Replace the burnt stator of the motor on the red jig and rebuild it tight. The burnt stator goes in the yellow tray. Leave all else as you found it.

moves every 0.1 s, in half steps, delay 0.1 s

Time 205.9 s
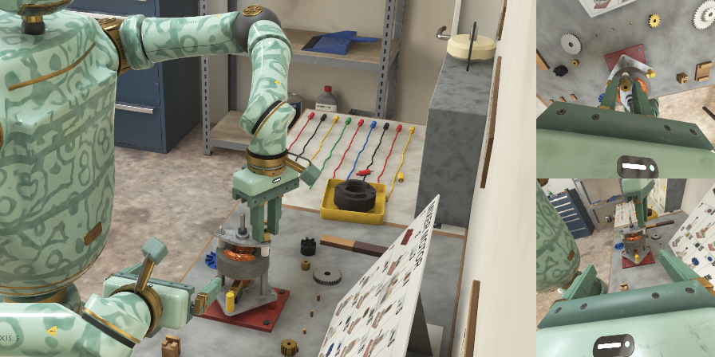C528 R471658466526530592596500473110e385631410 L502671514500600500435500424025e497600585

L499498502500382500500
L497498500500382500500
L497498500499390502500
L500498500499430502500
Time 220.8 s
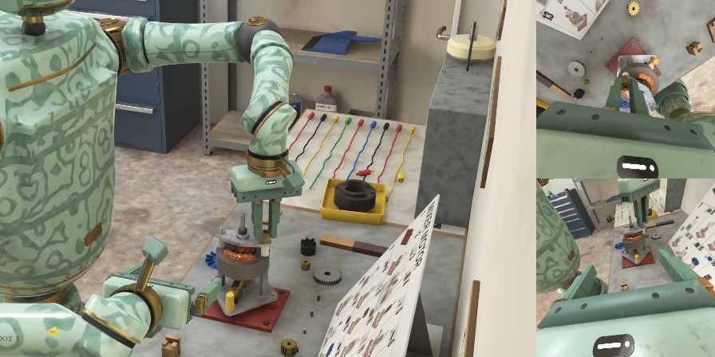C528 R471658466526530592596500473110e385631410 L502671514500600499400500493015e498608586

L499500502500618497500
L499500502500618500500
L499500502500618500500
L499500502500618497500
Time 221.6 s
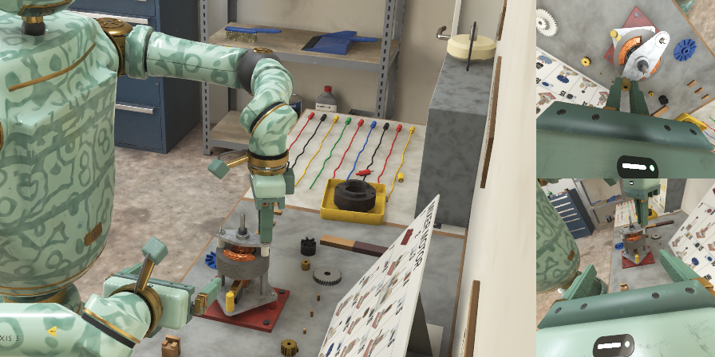C528 R471658466526530592596500473110e385631410 L502671514499600500499500600015e498621586

L498500503498618499500
L498500503498618499500
L498500503498618499500e490540493
L499500502500618500500
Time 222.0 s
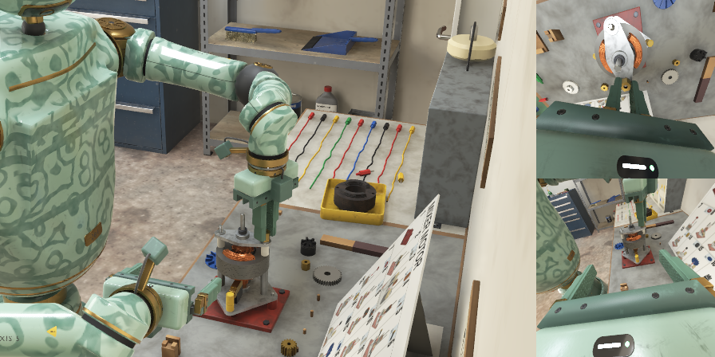C528 R471658466526530592596500473110e385631410 L502671514499600500576501565015e497628586

L499500502501618498500
L499500502500610500500
L498500503500570500500
L498500503500526500510
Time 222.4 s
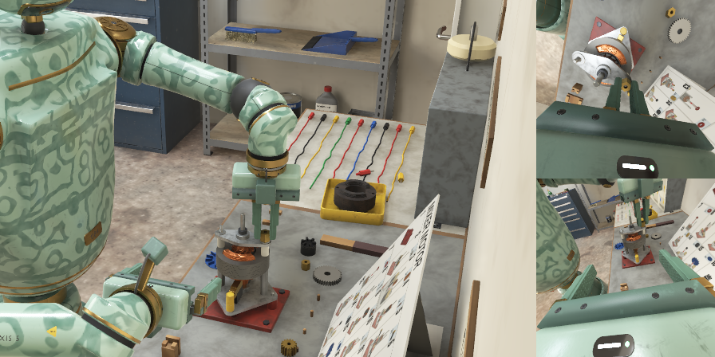C528 R471658465526530592596500473110e385631410 L502671514500600500599500487015e495636583

L498500503500504500500
R499498502
hold
hold
hold
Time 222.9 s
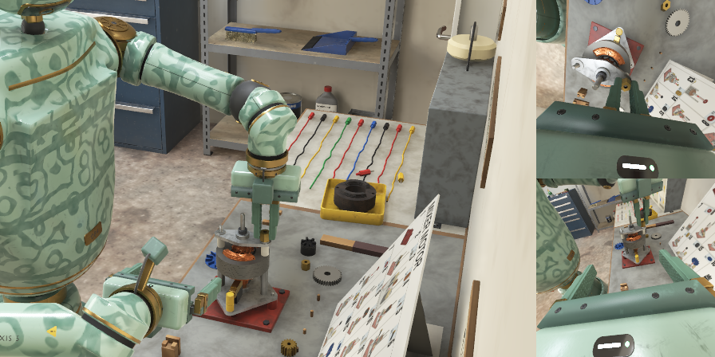C528 R471658466526530592596500473110e385631410 L502671514500600500599500485015e495636583

L499500502
hold
L498498499500492500500
L497498500500452500500e503492502
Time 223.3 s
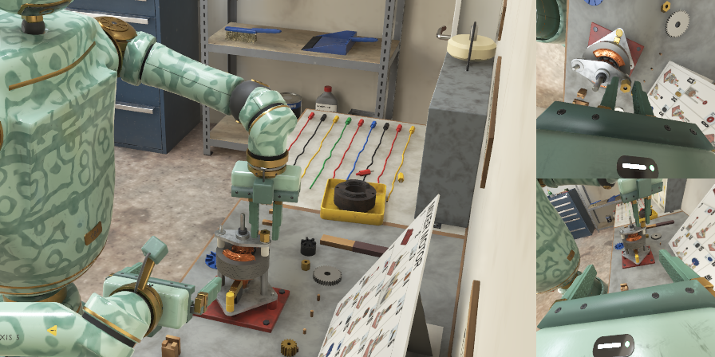C528 R471658466526530592596500473110e385631410 L502671514500600500599500485025e495636583

L499498502500408500500
L500500500500386500500
L500500500500382500500
L499498502499382502500
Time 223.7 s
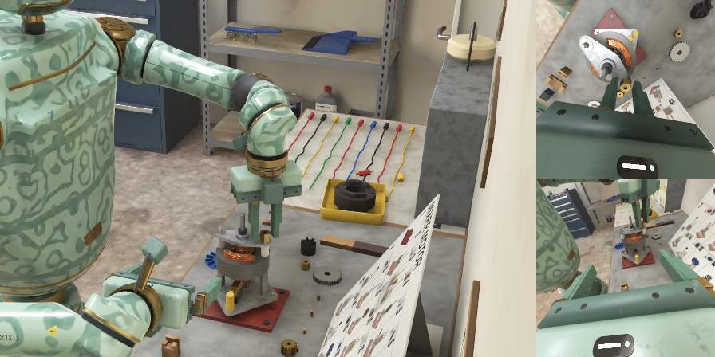C528 R471658466526530592596500473110e385631410 L502671514500600500592500540025e496632584

L499498502499382502500
L500498500500382500500e505470506
L498498499500382500500
L498498499499382502500
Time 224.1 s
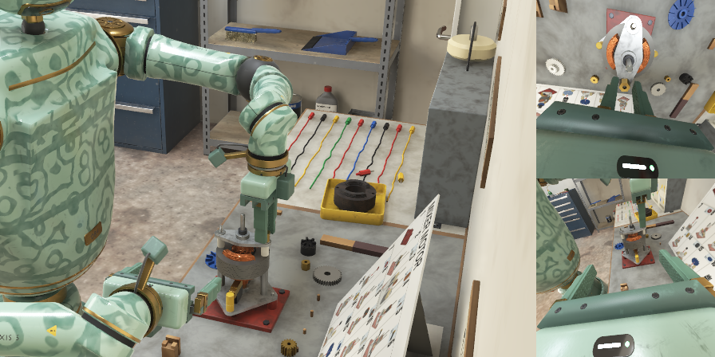C528 R471658466526530592596500473110e385631410 L502671514500600500528500596025e498624586

L499498502499382502500
L499498502500382500500
L500498500502382501500
L498498499500382503500
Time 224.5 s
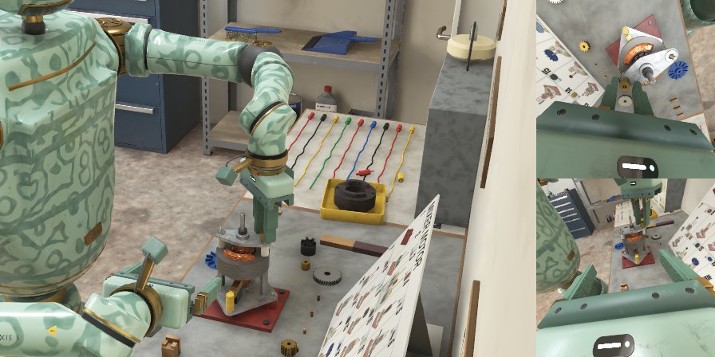C528 R471658466526530592596500473110e385631410 L502671514500600499445501583025e499617587

L497498500499382502500
L499498502500382500500
L500498500500384500500
L498500499499384502500
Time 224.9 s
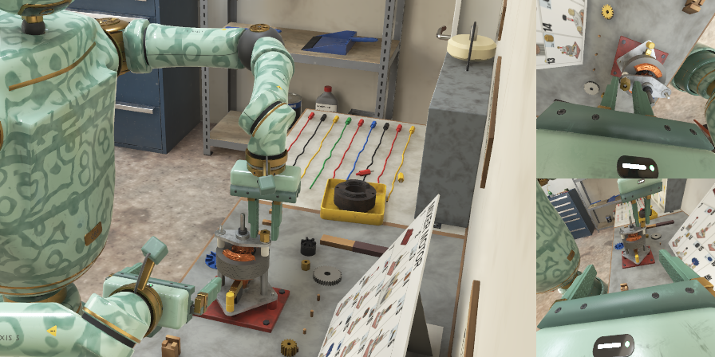C528 R471658466526530592596500473110e385631410 L502671514500600500401500511025e498608587

L499500502499382502500
L499498502500382503500
L499498502500382503500
L500498500500382500500
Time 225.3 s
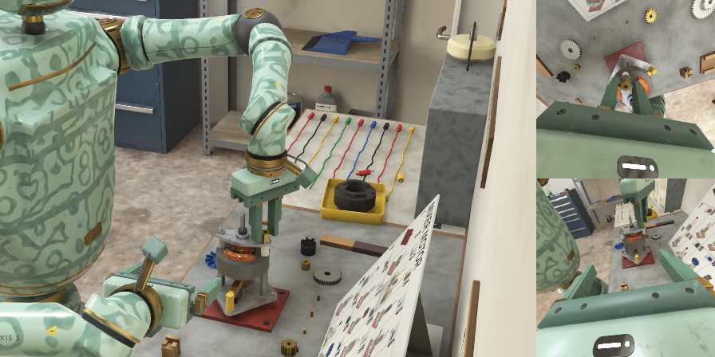C528 R471658466526530592596500473110e385631410 L502671514500600500428500431025e497601585

L498498499500382500500
L497498500499382502500
L499498502499390502500
L499498502500430500500
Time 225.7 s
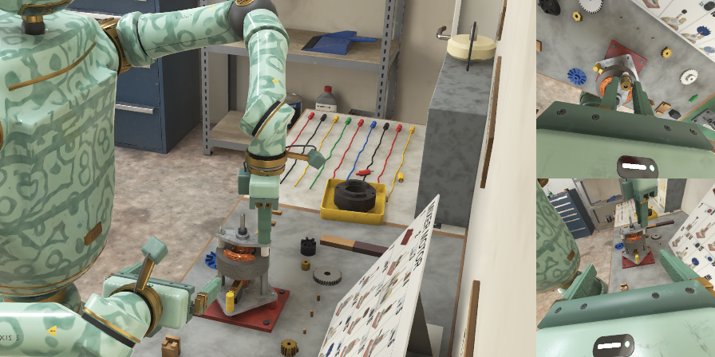C528 R471658466526530592596500473110e385631410 L502671514500600500517500401025e494591582

hold
L500500500
hold
L500500500500500500475
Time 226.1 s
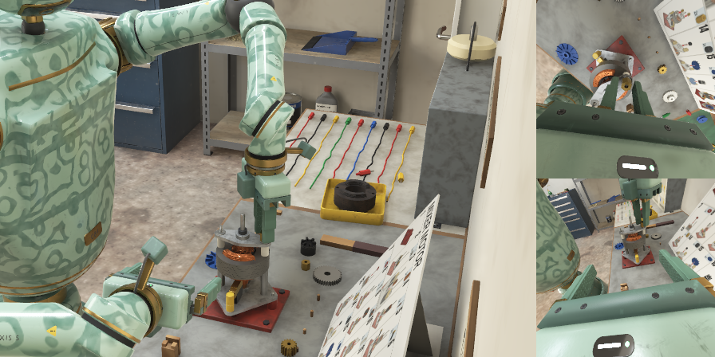C528 R471658466526530592596500473110e385631410 L502671514500600500537500407025e493589581

hold
hold
hold
L499498502500508500500
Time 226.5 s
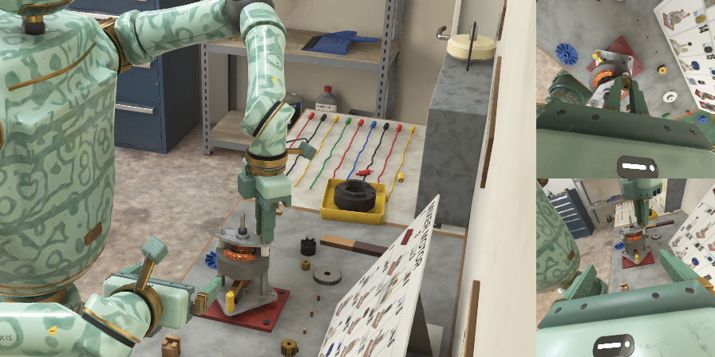C528 R471658466526530592596500473110e385631410 L502671514500600500537500407015e493590581

L499498502500550500500
L499498502500592500500
L499500502500612500500
L499500502498616499500
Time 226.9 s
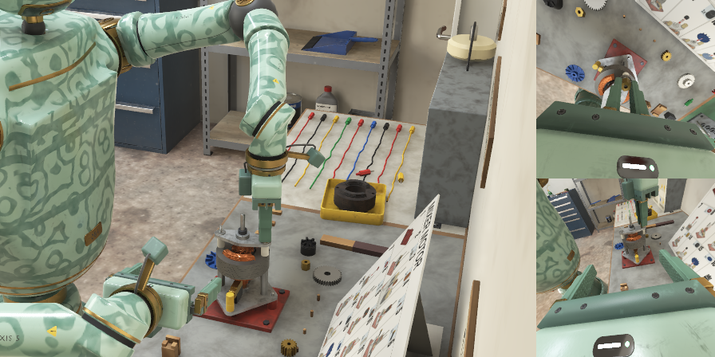C528 R471658466526530592596500473110e385631410 L502671514500600500493500400015e495593583

L499500502498618499500
L499500502500618500500
L499500502500618500500
L499500502498618499500
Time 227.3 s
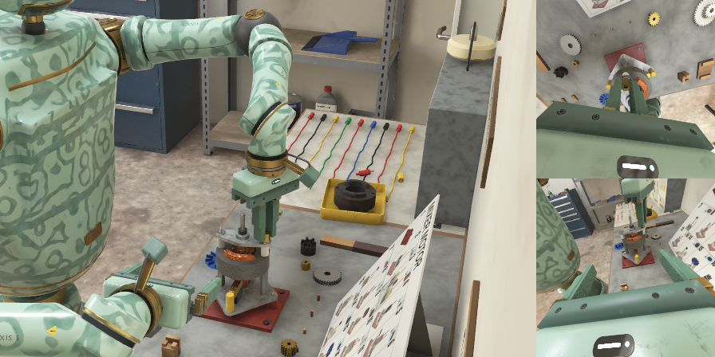C528 R471658466526530592596500473110e385631410 L502671514500600500413500450015e498604586

L499500502498618499500
L500500500500616500500
L500500500500618500500
L499500502500618500500
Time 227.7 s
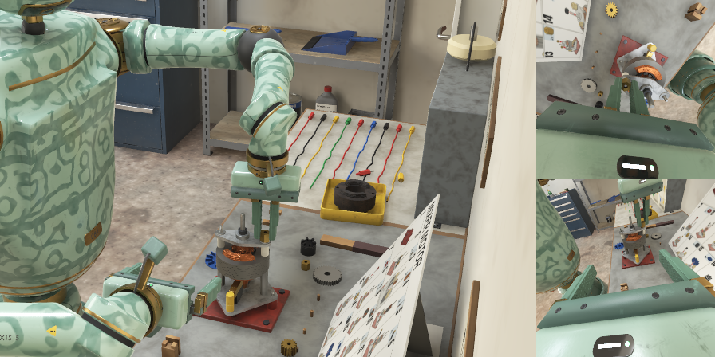C528 R471658466526530592596500473110e385631410 L502671514499600500406500535015e499612587

L499500502498618499500
L499500502498618499500
L499500502498618499500
L499500502498618499500
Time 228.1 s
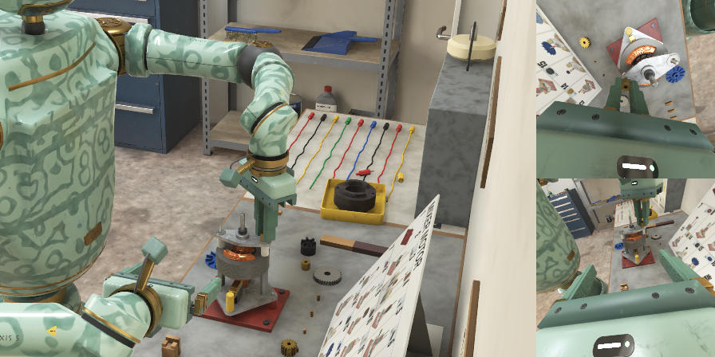C528 R471658466526530592596500473110e385631410 L502671514499600500466500594015e498620587

L499500502498618499500
L499500502498618499500
L499500502498616499500
L499500502498612499500
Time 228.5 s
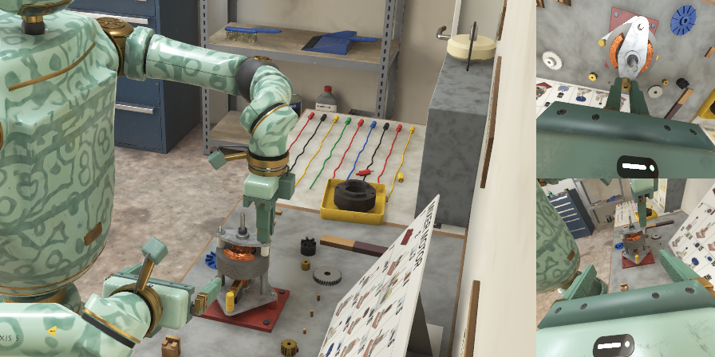C528 R471658466526530592596500473110e385631410 L502671514499600500550500587015e497627586

L500500503498586499500
L500500503498558499500
L499498502500472500500
hold
